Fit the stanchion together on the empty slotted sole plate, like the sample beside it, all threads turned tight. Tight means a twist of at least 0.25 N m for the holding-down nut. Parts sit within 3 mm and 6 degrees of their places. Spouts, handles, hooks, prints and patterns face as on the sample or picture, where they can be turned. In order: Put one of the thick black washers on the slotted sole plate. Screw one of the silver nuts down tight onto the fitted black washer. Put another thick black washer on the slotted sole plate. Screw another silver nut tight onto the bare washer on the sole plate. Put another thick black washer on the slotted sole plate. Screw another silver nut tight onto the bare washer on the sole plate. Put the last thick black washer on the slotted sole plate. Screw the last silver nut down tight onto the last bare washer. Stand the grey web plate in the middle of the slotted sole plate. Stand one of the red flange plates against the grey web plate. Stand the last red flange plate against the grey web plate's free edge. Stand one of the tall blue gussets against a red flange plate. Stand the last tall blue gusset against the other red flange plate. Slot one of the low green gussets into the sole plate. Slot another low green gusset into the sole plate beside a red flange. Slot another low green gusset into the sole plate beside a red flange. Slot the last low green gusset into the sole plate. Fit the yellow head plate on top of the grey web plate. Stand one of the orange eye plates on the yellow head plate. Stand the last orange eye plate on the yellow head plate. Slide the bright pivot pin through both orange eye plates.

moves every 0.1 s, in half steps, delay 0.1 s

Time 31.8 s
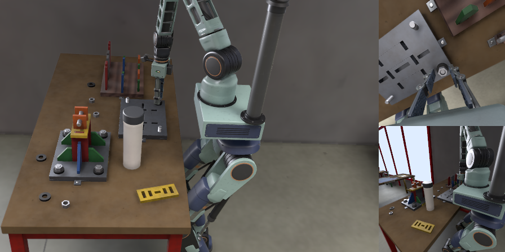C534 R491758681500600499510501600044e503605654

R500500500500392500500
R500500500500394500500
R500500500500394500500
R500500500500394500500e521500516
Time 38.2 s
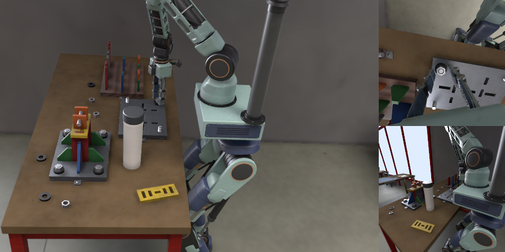C534 R491758681500600499558499418044e483613636

R500500500500394500500
R500500500500392500500e525488523
R499500502500394500500
R502500501500394500500
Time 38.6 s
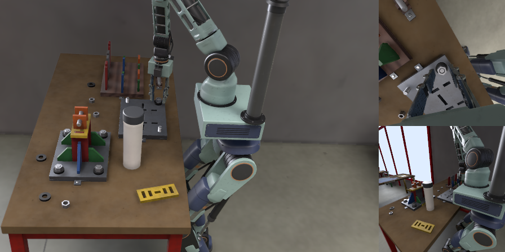C534 R491758681500600499599499485044e490609642

R500500500499392502500
R500500500499394502500
R500500500500394500500
R500500500500392500500
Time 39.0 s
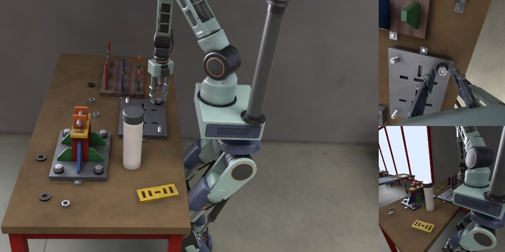C534 R491758682500600499580501561044e497607648

R502500501500392500500
R502500501500394500500
R500500500500394500500
R500500500500394500500
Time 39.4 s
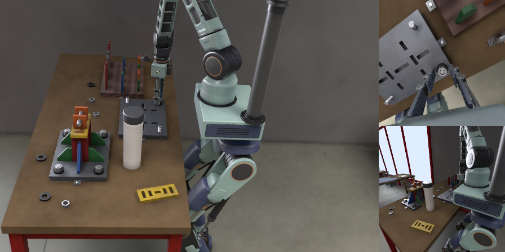C534 R491758682501600499511501599044e502606653

R500500500500394500500
R500500500500394500500e523498517
R500500500499394502500
R500500500499392502500
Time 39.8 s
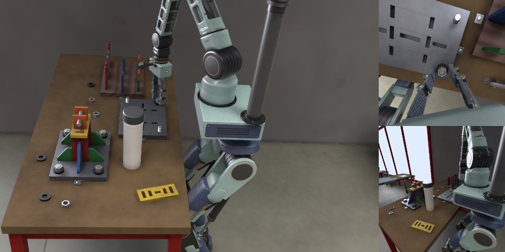C534 R491758682501600499435501576044e508605657

R502500501500394500500
R500500500500418500500
R500500500500462500500
hold
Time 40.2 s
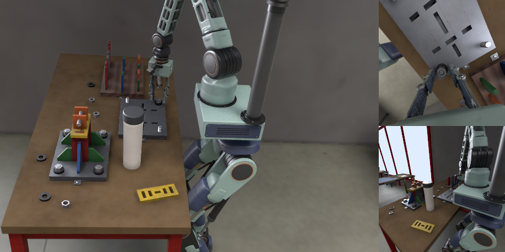C534 R491758682500600499402501520044e513605662

hold
R500500500500502500469
hold
hold
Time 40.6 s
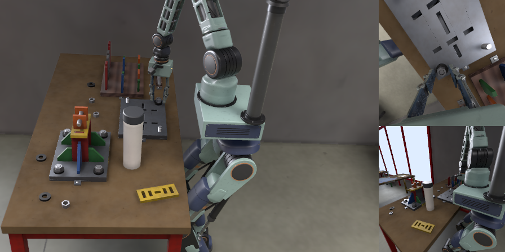C534 R491758682500600499402501519039e513605662

hold
hold
hold
hold
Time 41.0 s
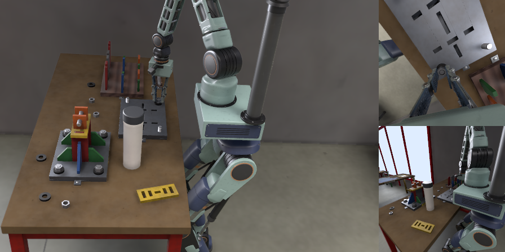C534 R491758682501600499402501519023e513605662

hold
R498500499500524500500
R498500499500566500500e479498484
R498500499500596500500
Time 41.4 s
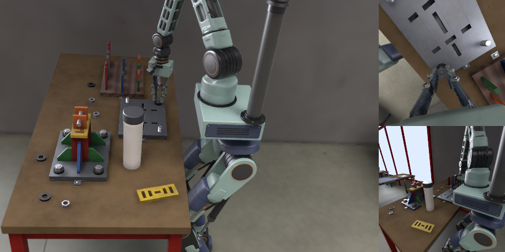C534 R491758682501600499405501532023e513605662

R498500499500606500500
R498500499500608500500
R498500499500608500500
R499500497500608500500
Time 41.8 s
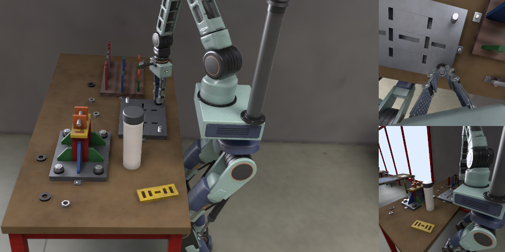C534 R491758682500600499456501590023e508605658

R499500497500608500500
R499500497500608500500
R499500497500606500500e468504472
R500500496500608500500
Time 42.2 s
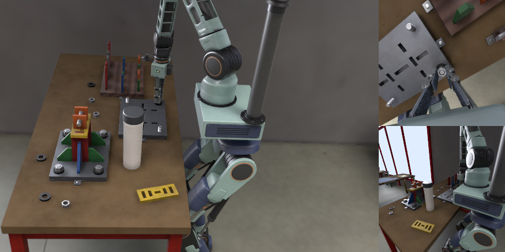C534 R491758682500600499534501594023e503606654

R499500494500608500500
R499500494498606499500
R499500494498608499500
R497500493500608500500
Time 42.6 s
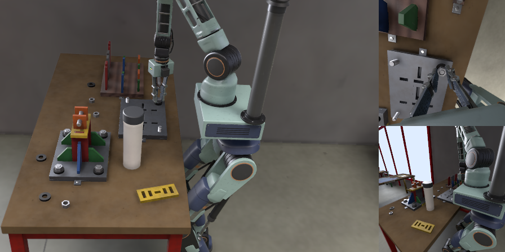C534 R491758682500600499591500540023e496607648

R497500493498606499500
R497500493498608499500
R497500493498606499500
R495500492497606501500
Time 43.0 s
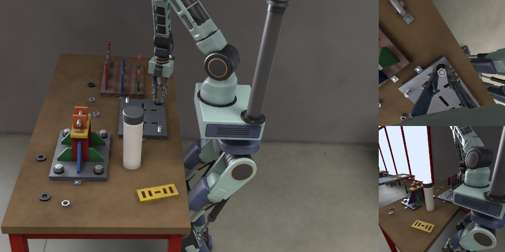C534 R492758682500600500593500462023e489610642

R495500492498606499500
R495500492497608501500
R494500494497608501500
R494500494497606501500e468524468
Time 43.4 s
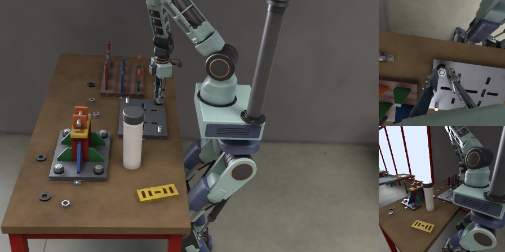C534 R492758682500600500537500407023e483613637

R494500494497608501500
R494500494497606501500
R494500494497608501500
R494500494497584501500
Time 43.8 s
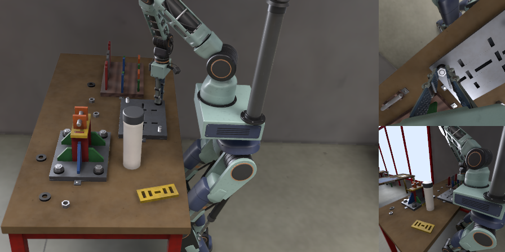C534 R492758682501600500459500409023e477618630

R493500496499540502500
hold
hold
R493500496499500502521
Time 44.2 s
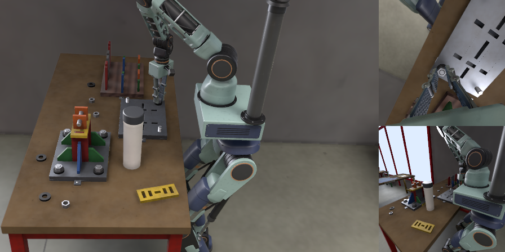C534 R492758682501600500435500424023e475620628

hold
hold
R501500498
hold
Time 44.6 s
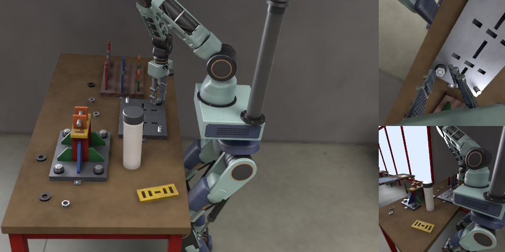C534 R491758682500600500435500424044e475620628

hold
R500500500500492500500
R500500500500454500500
R500500500500414500500
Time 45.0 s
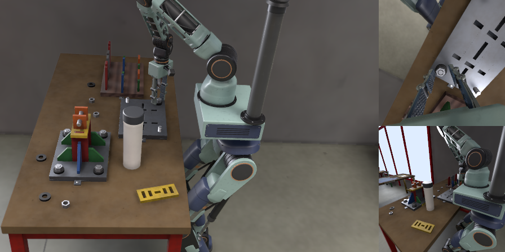C534 R491758682500600500440500420044e475620628

R500500500500396500500
R500498500500392500500e519482522
R500500500500392500500
R500500500500392500500
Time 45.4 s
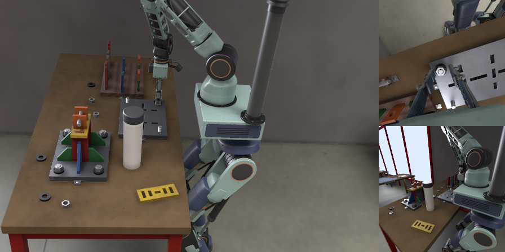C534 R491758682500600499513499401044e479616633

R502500501500394500500
R502498501499392502500
R500500500500392500500
R499500502500392500500
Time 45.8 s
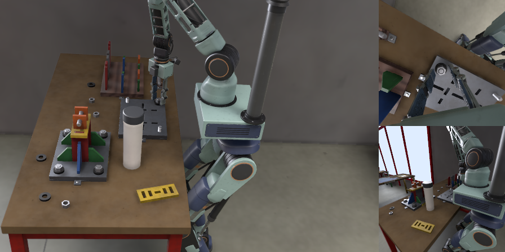C534 R491758682500600499580499440044e485612639

R500500500500392500500
R500500500499394502500e530488524
R500500500500394500500
R500500500500394500500
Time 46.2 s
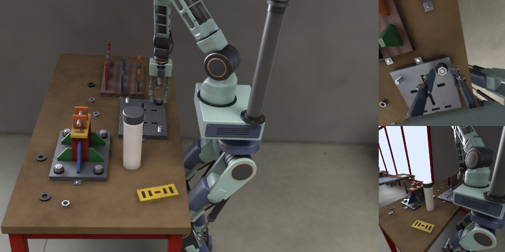C534 R491758681500600499599500517044e492609644

R500500500500394500500
R502500501500394500500
R500498500500394500500
R500500500500392500500
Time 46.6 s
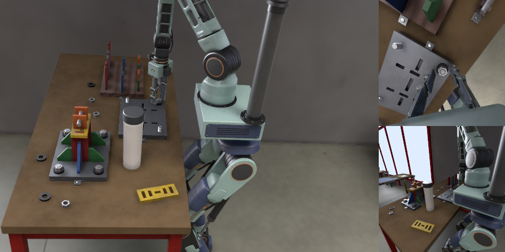C534 R491758682501600499557500582044e498607650

R502500501500392500500
R500500500500394500500
R500500500500394500500
R500500500500396500500
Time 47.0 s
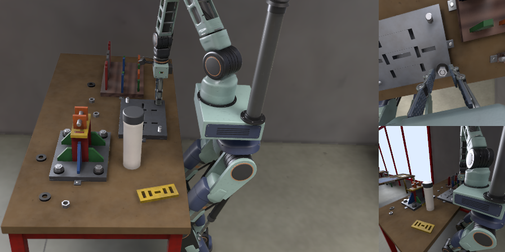C534 R491758681501600500479501598044e504606655

R502500501500396500500
R502500501500392500500e521500518
R500500500500392500500
R500500500500402500500
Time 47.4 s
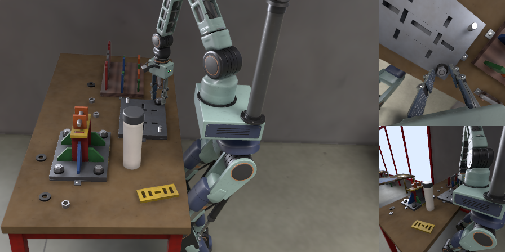C534 R491758682500600500415500552044e509605659

R500500500500440500500
R500500500500478500500
hold
R502500501500502500469
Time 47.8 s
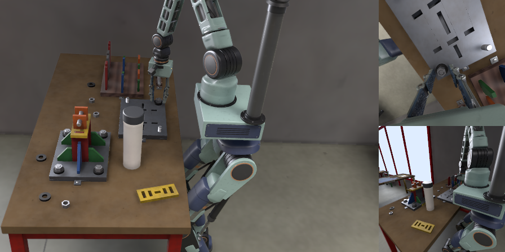C534 R491758682500600500401500517044e512605661

hold
hold
hold
R498500499
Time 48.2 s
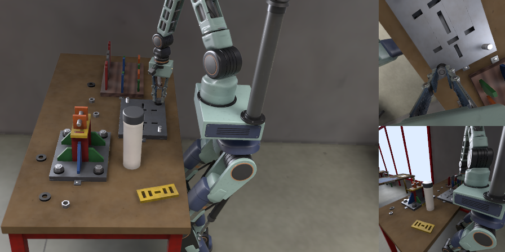C534 R491758682500600500402500518023e512605661

hold
hold
hold
R498500499500506500500
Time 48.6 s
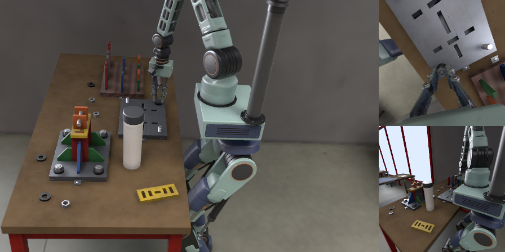C534 R491758682500600500402500518023e512605661

R498500499500544500500
R498500499500584500500
R498500499500600500500
R498500499500604500500
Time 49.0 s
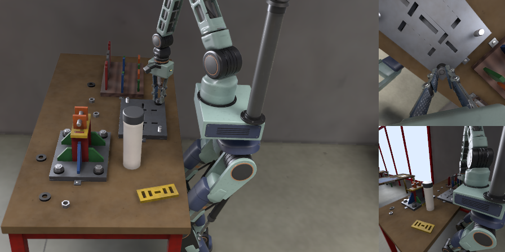C534 R491758682501600500417501556023e510605660

R498500499499604502500
R499500497499606502500e472502480
R499500497500604500500
R499500497499602502500
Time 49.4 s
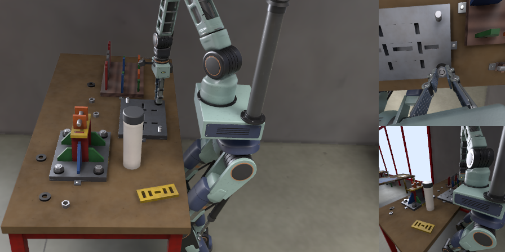C534 R491758682501600500481501598023e505606655

R499500497499604502500
R498500496500604500500
R498500496500604500500
R498500496499604502500
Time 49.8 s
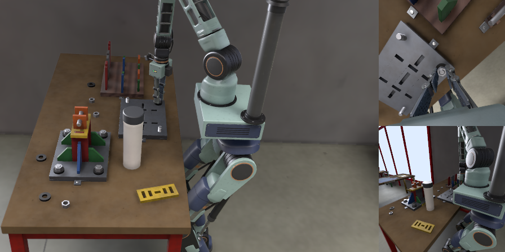C534 R491758682501600499555500583023e499606651

R498500496500606500500
R499500494500604500500
R497500493500606500500
R497500493500598500500
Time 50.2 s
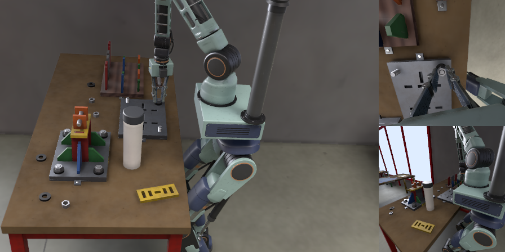C534 R491758682501600499598500519023e493608646

R496500495500562500500
hold
hold
hold
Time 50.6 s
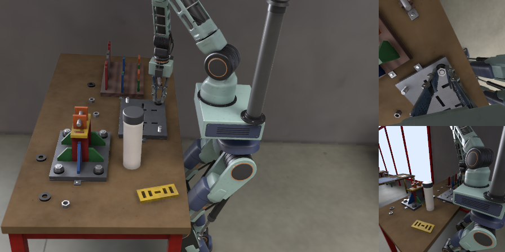C534 R491758682500600499598499481023e489610643

R496500495500498500521
hold
hold
hold
hold
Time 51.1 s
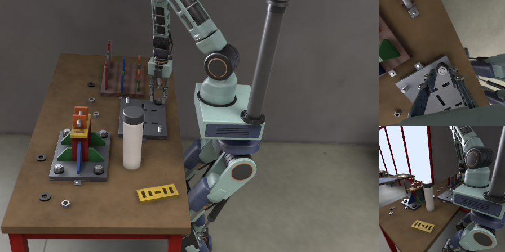C534 R491758682500600499598500482044e489610642

hold
R501500498500476500500
R501500498500434500500
R500500500499406502500
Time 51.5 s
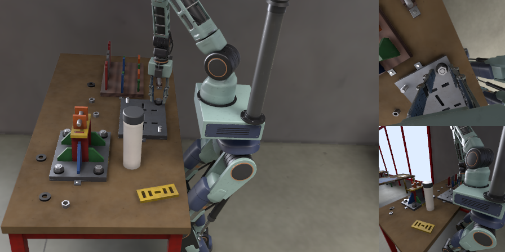C534 R491758682500600499599499489044e490609643

R501500503500398500500
R502500501500396500500
R500500500500396500500
R500498500500396500500
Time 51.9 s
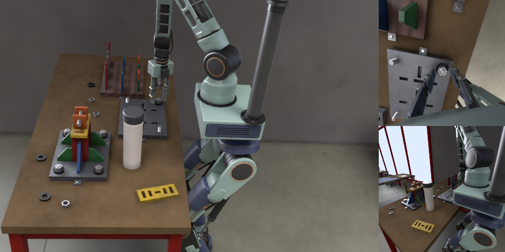C534 R491759681501600499581500559044e496607649

R500498500500396500500e524494518
R500500500500396500500
R500500500500394500500
R500500500500396500500
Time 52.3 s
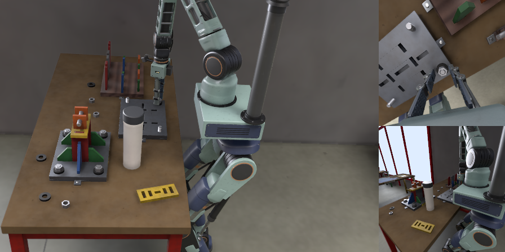C534 R491758681501600499515501599044e502606653

R500500500500398500500
R502500501499396502500
R502500501499396502500
R500500500500398500500
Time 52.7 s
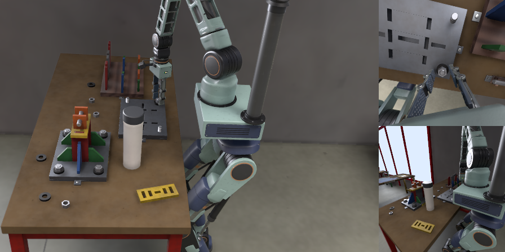C534 R491758681500600499441501580044e508605658

R500500500500398500500e514500511
R500500500500418500500
R500500500500462500500
hold
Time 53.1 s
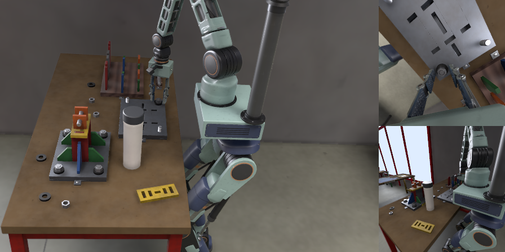C534 R491758682500600499402500522044e511605661

R500500500500500500500
R500500500500500500469
hold
hold
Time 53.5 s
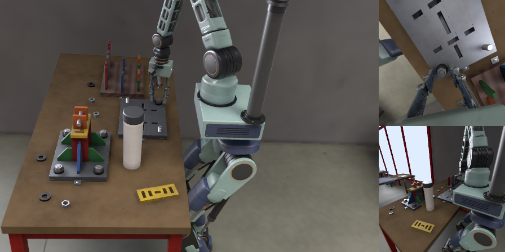C534 R491758682500600499401500517041e512605661

hold
hold
hold
hold
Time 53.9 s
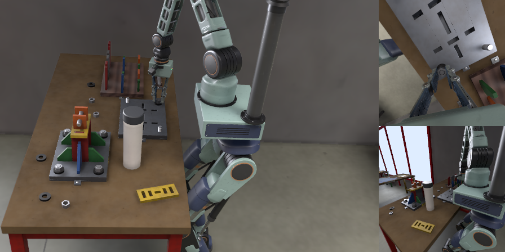C534 R491758681500600499402501517023e511605661

hold
R499500502500524500500
R498500499500566500500
R498500499500594500500
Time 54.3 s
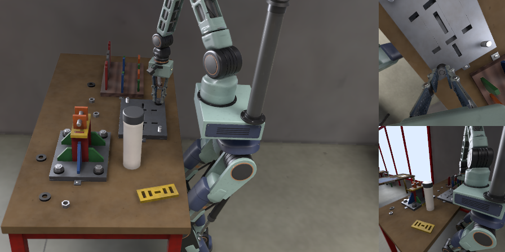C534 R491758682500600499405501531023e511605661

R498500499500604500500
R500500500500606500500
R500500500500604500500
R499500497500602500500
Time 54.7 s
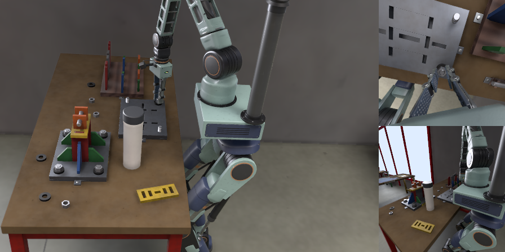C534 R491758682500600499454501589023e507605657

R499500497500602500500
R499500497500604500500
R499500497500606500500
R500500496500604500500
